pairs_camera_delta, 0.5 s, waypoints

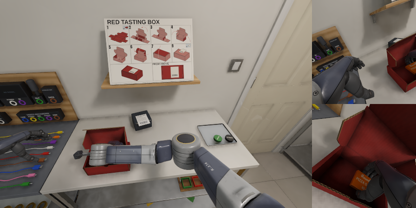R -222 277 656, 0 80 59, -8 -59 80, 50, tips 15 12 124, 21 77 125, 4 77 125, -12 78 122, -27 73 110. L -484 186 529, 33 62 71, 5 74 -67, 80, tips 15 0 125, 21 -94 125, 4 -94 125, -13 -94 122, -27 -94 107. Base. Head -7 36. Camera 1477, 0 -81 -58

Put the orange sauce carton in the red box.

R: position x=+0 y=+26 z=+18 rotation rx=+0.1 ry=-0.1 rz=+0.1 grip=-18 thumb thumb_x=+0 thumb_y=+10 thumb_z=-1 index index_x=+0 index_y=-5 index_z=+0 middle middle_x=+0 middle_y=-3 middle_z=-1 ring ring_x=-1 ring_y=-2 ring_z=-1 little little_x=+0 little_y=+0 little_z=+0 | L: position x=+0 y=+0 z=-1 rotation rx=+0.1 ry=+0.0 rz=+0.0 grip=-1 thumb thumb_x=+0 thumb_y=+0 thumb_z=+0 index index_x=+0 index_y=+0 index_z=+0 middle middle_x=+0 middle_y=+0 middle_z=+0 ring ring_x=+0 ring_y=+0 ring_z=+0 little little_x=+0 little_y=-1 little_z=+0 | base forward=+0 left=+0 turn_left=+0.0
